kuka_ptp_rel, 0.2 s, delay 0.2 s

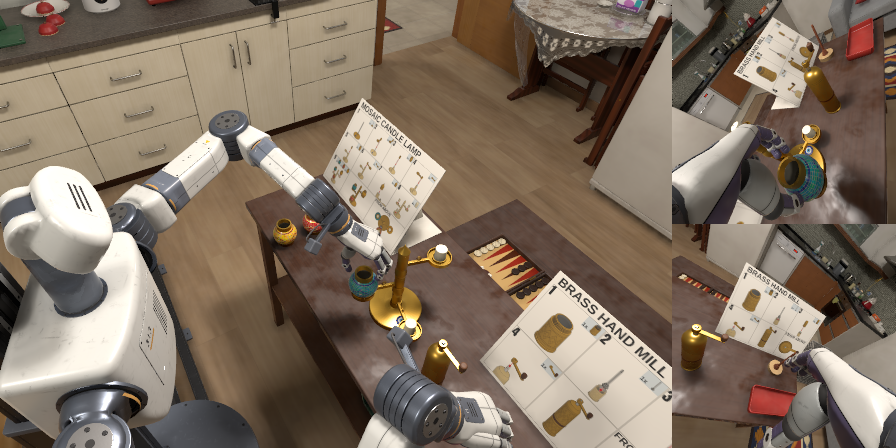R joints 78 49 -44 98 61 -99 35, 600 -291 311, 0 0 -100, 100 0 0, 96, tips 15 -12 123, 21 106 124, 4 106 125, -13 107 122, -28 104 102. L joints 100 47 -94 111 71 -62 42, 565 129 197, 4 3 -100, -89 46 -2, 57, tips 15 -11 124, 24 -82 125, 6 -83 125, -10 -40 65, -21 -40 59. Torso joints 584. Base. Camera 360 -503 1044, 15 68 -72, 98 -21 0

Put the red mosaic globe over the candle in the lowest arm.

L: PTP_REL {A1 1.88, A2 4.90, A3 2.31, A4 -0.38, A5 5.63, A6 -2.06, A7 -6.43}
L: GRIP(57.1)
